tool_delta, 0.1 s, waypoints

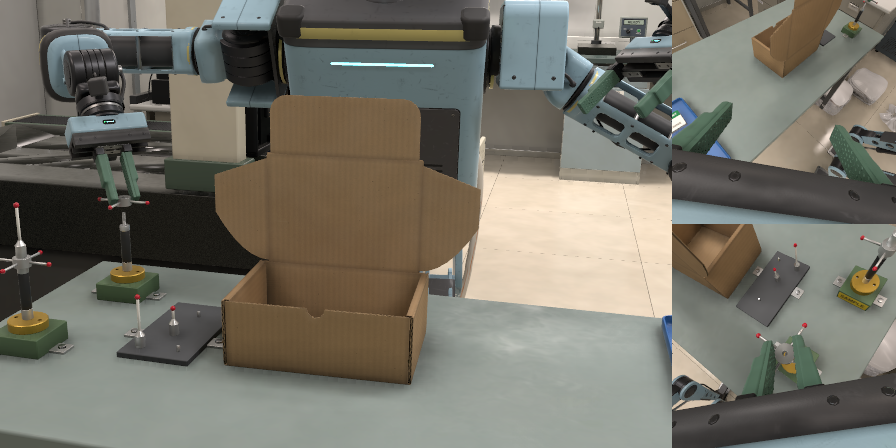R -305 298 1170, 32 78 -55, -87 0 -50, 20. L 389 164 1166, -70 63 -34, -36 10 93, 110. Base. Camera 452, 0 28 96, 100 -1 0

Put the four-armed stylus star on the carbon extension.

R496501506500499499491 L500500500 B500500500
